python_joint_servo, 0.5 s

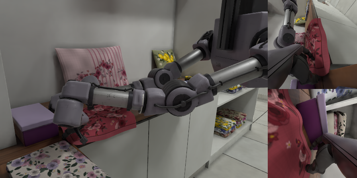R joints 56 -17 29 -38 -33 -15, 807 -116 16, 44 -48 -76, 82 56 12, 32, tips 12 13 124, 23 77 126, 5 43 74, -11 40 66, -27 38 59. L joints 60 -4 38 55 -86 -127, 708 46 16, 51 -42 -75, 52 85 -12, 32, tips 12 -14 124, 23 -78 126, 5 -44 74, -11 -40 66, -27 -38 59. Torso joints 298. Base. Camera 548 729 376, -11 -96 -27, -99 11 1
right.servo_j([0.975, -0.297, 0.506, -0.669, -0.575, -0.261])
right.gripper.move(0.032)
right.move_thumb(0.012, 0.013, 0.124)
right.move_index(0.023, 0.077, 0.126)
right.move_middle(0.005, 0.043, 0.074)
right.move_ring(-0.011, 0.040, 0.066)
right.move_little(-0.027, 0.038, 0.059)
left.servo_j([1.047, -0.075, 0.670, 0.959, -1.503, -2.219])
left.gripper.move(0.032)
left.move_thumb(0.012, -0.014, 0.124)
left.move_index(0.023, -0.078, 0.126)
left.move_middle(0.005, -0.044, 0.074)
left.move_ring(-0.011, -0.040, 0.066)
left.move_little(-0.027, -0.038, 0.059)
torso.move(0.298)
base.move(0.000, 0.000, 0.000)

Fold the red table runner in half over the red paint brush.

right.servo_j([0.895, -0.294, 0.648, -0.593, -0.590, -0.360])
right.gripper.move(0.021)
right.move_thumb(0.015, 0.020, 0.124)
right.move_index(0.023, 0.066, 0.126)
right.move_middle(0.005, 0.043, 0.075)
right.move_little(-0.027, 0.038, 0.058)
left.servo_j([1.051, -0.075, 0.640, 0.996, -1.518, -2.231])
left.gripper.move(0.011)
left.move_thumb(0.015, -0.019, 0.124)
left.move_index(0.022, -0.067, 0.126)
